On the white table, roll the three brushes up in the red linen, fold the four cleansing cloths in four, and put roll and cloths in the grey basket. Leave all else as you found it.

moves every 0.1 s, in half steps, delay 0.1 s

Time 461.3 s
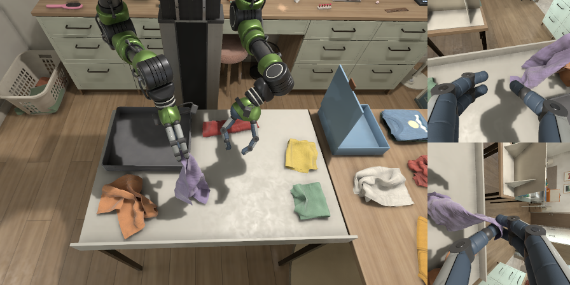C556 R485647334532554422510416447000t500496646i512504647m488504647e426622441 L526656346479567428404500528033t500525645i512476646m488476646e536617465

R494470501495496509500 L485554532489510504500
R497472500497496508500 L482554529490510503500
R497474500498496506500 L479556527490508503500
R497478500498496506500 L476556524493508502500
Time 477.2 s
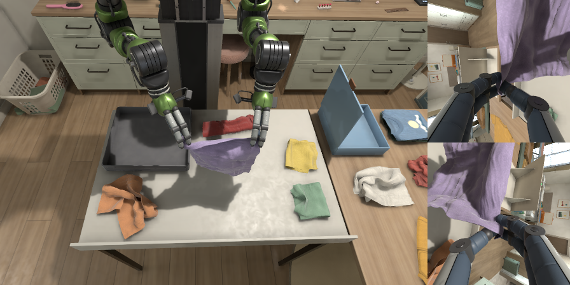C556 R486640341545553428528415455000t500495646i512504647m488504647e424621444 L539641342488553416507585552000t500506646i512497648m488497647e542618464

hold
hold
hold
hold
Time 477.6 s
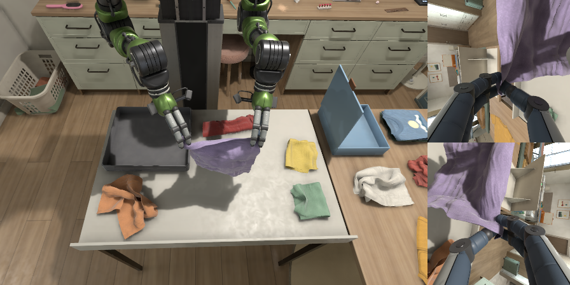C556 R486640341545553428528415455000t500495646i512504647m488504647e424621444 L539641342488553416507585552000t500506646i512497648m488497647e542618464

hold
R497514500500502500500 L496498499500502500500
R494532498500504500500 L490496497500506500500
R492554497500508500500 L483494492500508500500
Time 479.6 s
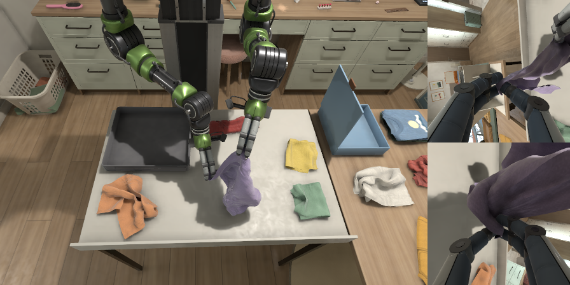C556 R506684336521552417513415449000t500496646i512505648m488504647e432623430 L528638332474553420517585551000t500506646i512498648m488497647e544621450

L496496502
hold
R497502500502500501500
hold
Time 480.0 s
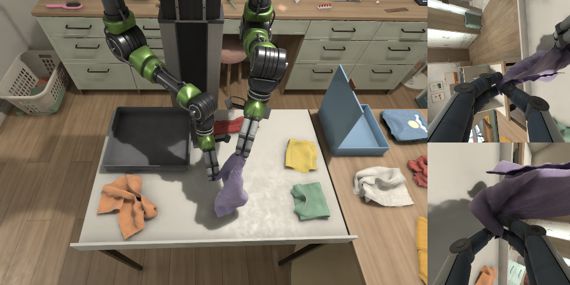C556 R508685336520552417512415449000t500496646i512505648m488504647e435623428 L527638332473553420517585551000t500506646i512497648m488497647e544621449

hold
hold
hold
hold
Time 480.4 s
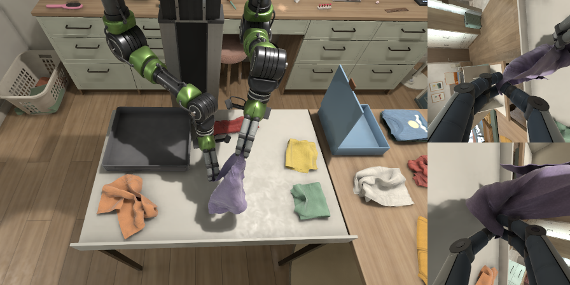C556 R508685336520553417512415449000t500496646i512505648m488504647e435623428 L527638332473553420517585551000t500506646i512497648m488497647e544621449

hold
hold
hold
hold
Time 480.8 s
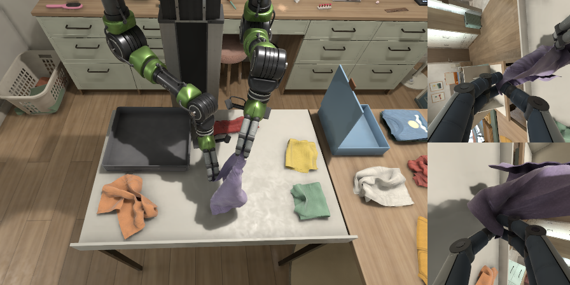C556 R508685336520553417512415449000t500496646i512505648m488504647e435622428 L527638332473553420517585551000t500506646i512497648m488497647e544621449

hold
hold
hold
hold
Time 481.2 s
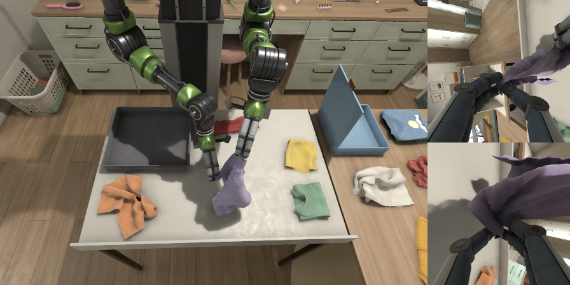C556 R508685336520553417512415449000t500496646i512505648m488504647e435622428 L527638332473553420517585551000t500506646i512497648m488497647e544621449

hold
hold
hold
hold
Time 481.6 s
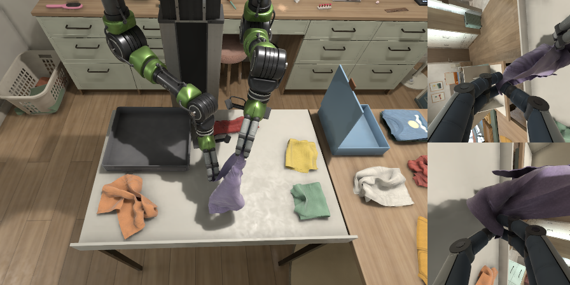C556 R508685336520553417512415449000t500496646i512505648m488504647e435622428 L527638332473553420517585551000t500506646i512497648m488497647e544621449

hold
hold
hold
hold
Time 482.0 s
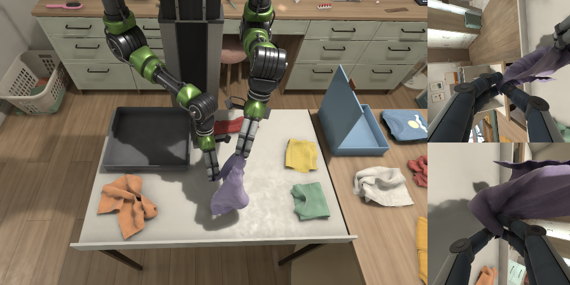C556 R508685336520553417512415449000t500496646i512505648m488504647e435622428 L527638332473553420517585551000t500506646i512497648m488497647e544621449

hold
hold
hold
hold
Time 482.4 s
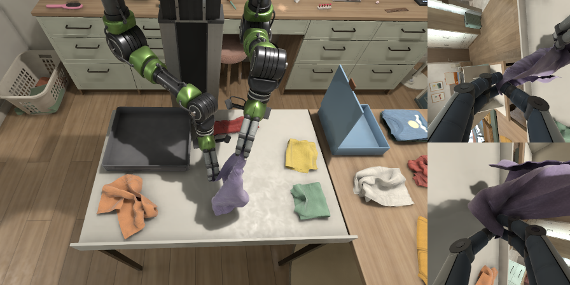C556 R508685336520553417512415449000t500496646i512505648m488504647e435622428 L527638332473553420517585551000t500506646i512497648m488497647e544621449

hold
hold
hold
hold
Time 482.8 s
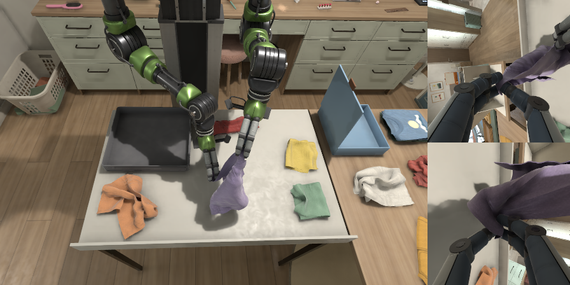C556 R508685336520553417512415449000t500496646i512505648m488504647e435622428 L527638332473553420517585551000t500506646i512497648m488497647e544621449

hold
hold
hold
hold
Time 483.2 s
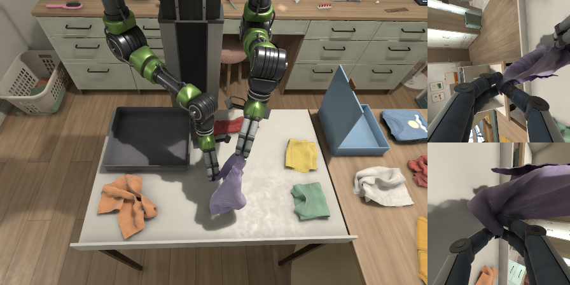C556 R508685336520553417512415449000t500496646i512505648m488504647e435622428 L527638332473553420517585551000t500506646i512497648m488497647e544621449

hold
hold
hold
hold
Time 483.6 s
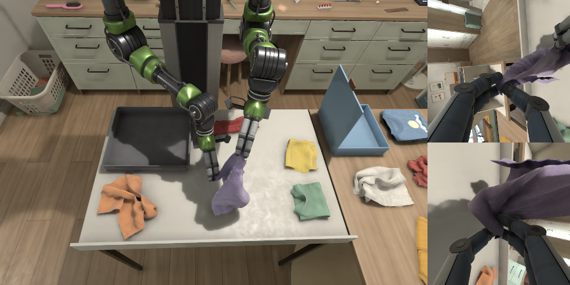C556 R508685336520553417512415449000t500496646i512505648m488504647e435622428 L527638332473553420517585551000t500506646i512497648m488497647e544621449

hold
hold
hold
hold
hold
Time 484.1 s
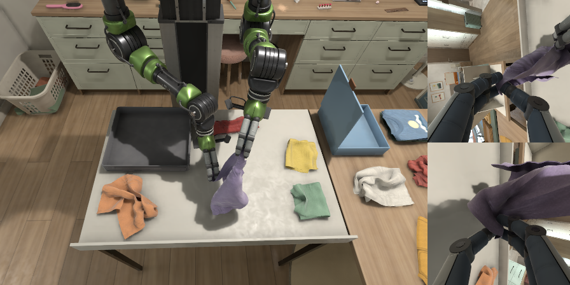C556 R508685336520553417512415449000t500496646i512505648m488504647e435622428 L527638332473553420517585551000t500506646i512497648m488497647e544621449

hold
hold
hold
R499498502500500500500
hold
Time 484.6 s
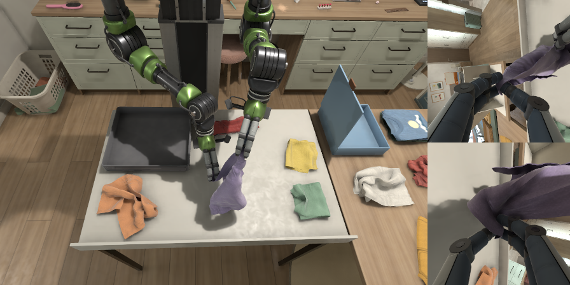C556 R508685336520552417512415449000t500496646i512505648m488504647e435622428 L527638332473553420517585551000t500506646i512497648m488497647e544621449

hold
hold
hold
Rt500515492i500488494m500489494
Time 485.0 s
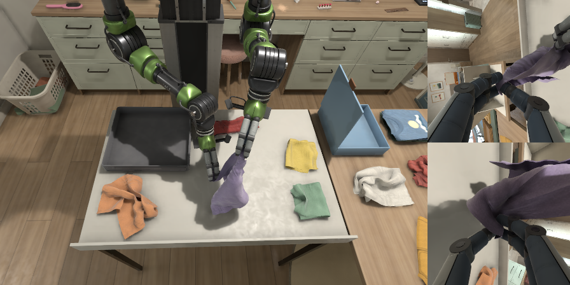C556 R509685336520552417511415449000t500496646i512505648m488504647e435622428 L527638332473553420517585551000t500506646i512497648m488497647e544621449

Rt500502496i500499497m500500497
Rt500488499i500511499m500514500
Rt500485500i500516500m500513500
Rt500480501i500517500m500519501
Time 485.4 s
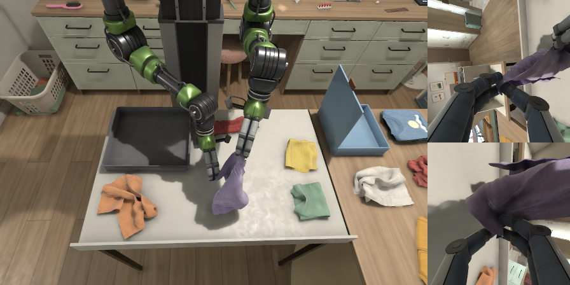C556 R508685336520552417512415449002t500491644i512511646m488509646e435622428 L527638332473553420517585550000t500506646i512497648m488497647e544621449

Rt500488501i500511500m500511500
Ri500505500
Rt500499500i500501500m500502500
hold
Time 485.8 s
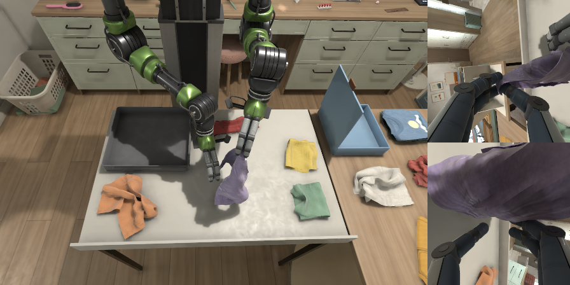C556 R508685336520553417512415449030t500476646i512524647m488523646e435622428 L528638332473553420517585551000t500506646i512497648m488497647e544621449

Ri500499500
R492498507500500497500
R479496517503504492500
R465494528505506484500
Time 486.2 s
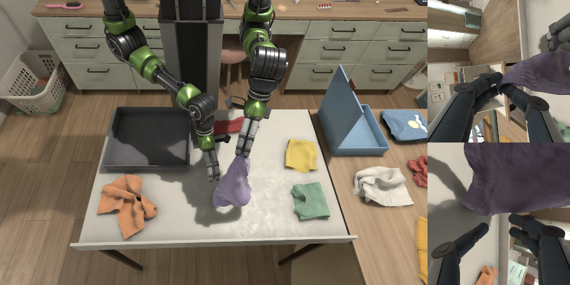C556 R508685336520553417511415449030t500476646i512523647m488523647e435623428 L528638332473553420517585551000t500506646i512497648m488497647e544621449

R456492536508512473500
R453492540512514466500
R460492534513518462500
R469496529512518459500
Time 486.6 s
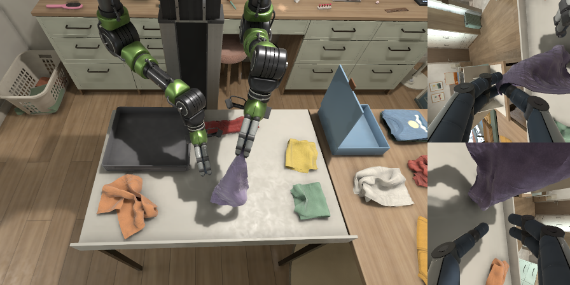C556 R501684342523554419493418443030t500476646i512523647m488523647e426622436 L527638332473553420517585551000t500506646i512497648m488497647e544621449

R477498525514520457500
R483500522514520457500
R485500519514520457500
R488500516512520459500
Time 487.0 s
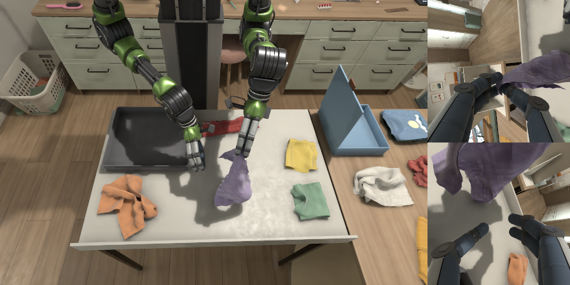C556 R497684345527555421467428439030t500476646i512523647m488523647e421621442 L527638332473553420517585551000t500506646i512497648m488497647e544621449

R490500515512520459500
R492500514512520459500
R493502515515520458500
R492502514515520458500
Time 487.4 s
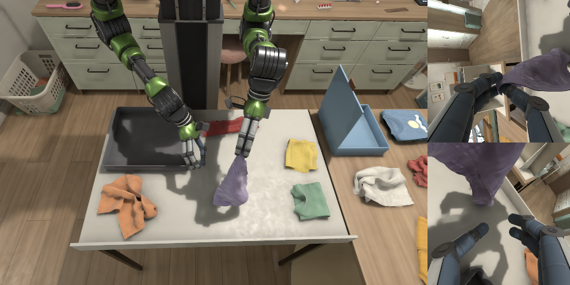C556 R496684347530554421448440439030t500476646i512523647m488523647e420620446 L527638332473553420517585551000t500506646i512497648m488497647e544621449

R493502515515520458500
R492502514517520460500
R493504512517520460500
R494504511517520460500
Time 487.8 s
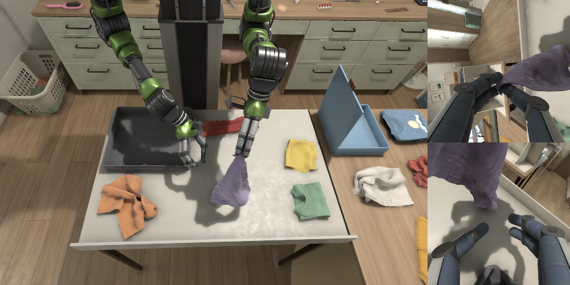C556 R495684350534554423427463442030t500476646i512523647m488523647e419619451 L527638332473553420517585551000t500506646i512497648m488497647e544621449

R496506512518522458500
R496504512518520461500
R495504509517518462500
R497504508515516468500
